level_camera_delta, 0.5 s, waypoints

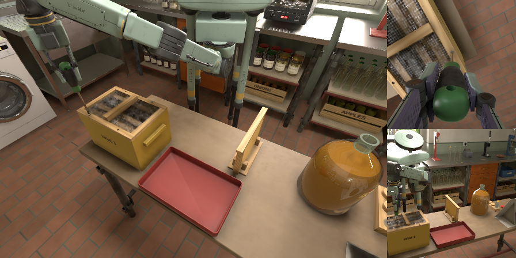R -398 317 568, 1 100 0, -87 1 -49, 31. Base. Camera 686, -1 71 71, 100 1 0

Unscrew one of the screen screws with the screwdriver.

R498500500500629500484 B500500500
